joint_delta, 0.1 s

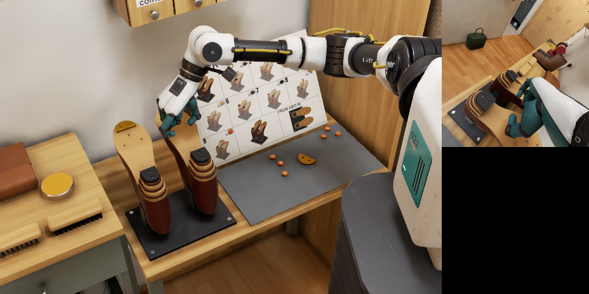R joints 8 60 96 81 -70 -36, 445 -454 1014, 0 -1 -100, 78 63 -1, 26, tips 16 19 106, 17 75 108, 7 43 74, -10 40 66, -21 39 60. Torso joints 459. Base. Camera 368 581 1912, -1 -73 -68, -100 6 -4

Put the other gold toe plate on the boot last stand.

R506513471606417303499t500500500i500500500m500500500r500500500l500500500 B500500500
